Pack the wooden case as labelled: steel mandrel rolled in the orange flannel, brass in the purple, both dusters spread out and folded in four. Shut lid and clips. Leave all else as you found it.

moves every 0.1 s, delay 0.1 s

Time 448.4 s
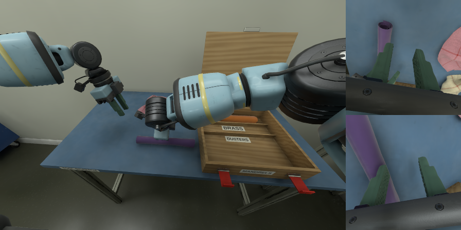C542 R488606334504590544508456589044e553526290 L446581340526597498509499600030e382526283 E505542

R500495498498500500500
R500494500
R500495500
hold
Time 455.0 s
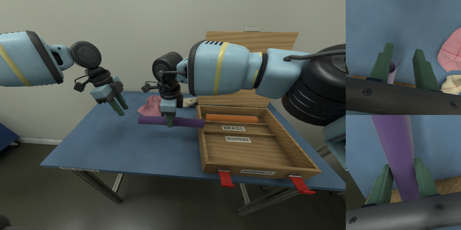C542 R496588332500600500509500600031e559527290 L446581340526597498509500600030e382526283 E505542

R547492510497500500500
R549495509497499500500
R548495508497499500500
R547496507497500500500
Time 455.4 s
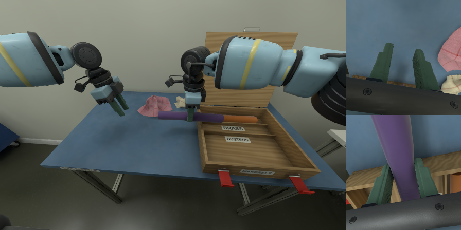C542 R518586336500600495508505600031e575527288 L446581340526597498509500600030e382526283 E505542

R546498506
R548499505
R550500504e530500489
R550500504e528501489
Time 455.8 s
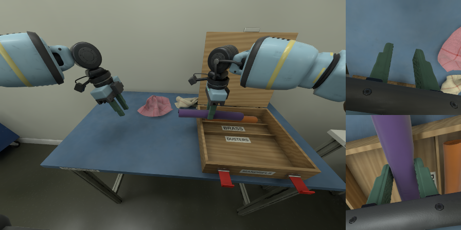C542 R537586339500600494508506599031e586528286 L446581340526597498509499600030e382526283 E505542

R549500504e526502489
R545499504e523500488
R542501502
R534501502
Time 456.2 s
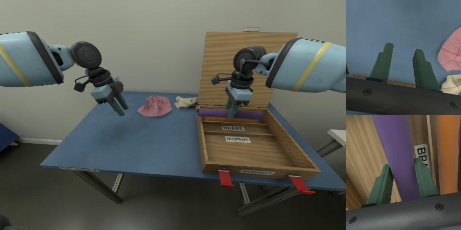C542 R557587340499600494508506599031e597529280 L446581340526597498509500600030e382526283 E505542

R526502501
R518505501
R512508500
R508514500
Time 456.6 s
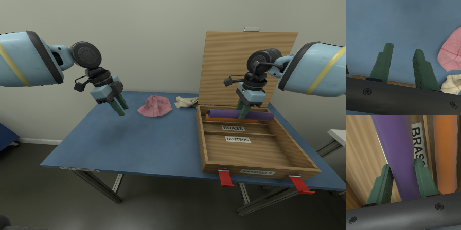C542 R567589341500600494508506599031e603530277 L446581340526597498509500600030e382526283 E505542

R507518500
R505520500499500500500
R504519500
R502516500
